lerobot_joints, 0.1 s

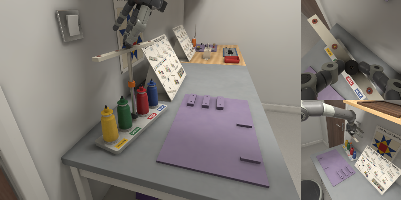R joints 35 40 38 74 -17 60 26, 793 -45 326, 39 33 -86, 63 -77 -1, 24, tips 0 -23 177, 30 126 156, 0 24 179, -30 126 155. Torso joints 792. Base. Camera 511 503 404, 33 -83 -44, -94 -35 -4
{"j1.pos": 35.2, "j2.pos": 39.8, "j3.pos": 37.9, "j4.pos": 73.8, "j5.pos": -16.8, "j6.pos": 59.9, "j7.pos": 26.3, "grip.pos": 15, "thumb_x.pos": 0.0, "thumb_y.pos": -23.0, "thumb_z.pos": 177.4, "index_x.pos": 30.3, "index_y.pos": 125.9, "index_z.pos": 155.6, "middle_x.pos": 0.0, "middle_y.pos": 23.8, "middle_z.pos": 179.4, "ring_x.pos": -30.3, "ring_y.pos": 126.2, "ring_z.pos": 155.3, "t1.pos": 792.5, "forward.pos": 0.0, "left.pos": 0.0, "turn_left.pos": 0.0}

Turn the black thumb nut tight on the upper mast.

{"j1.pos": 29.8, "j2.pos": 33.4, "j3.pos": 30.4, "j4.pos": 81.2, "j5.pos": -14.7, "j6.pos": 48.5, "j7.pos": 48.6, "grip.pos": 6, "thumb_x.pos": 0.0, "thumb_y.pos": -18.3, "thumb_z.pos": 176.2, "index_x.pos": 30.3, "index_y.pos": 125.4, "index_z.pos": 156.1, "middle_x.pos": 0.0, "middle_y.pos": 18.9, "middle_z.pos": 178.1, "ring_x.pos": -30.3, "ring_y.pos": 126.4, "ring_z.pos": 155.2, "t1.pos": 792.3, "forward.pos": 0.0, "left.pos": 0.0, "turn_left.pos": 0.0}
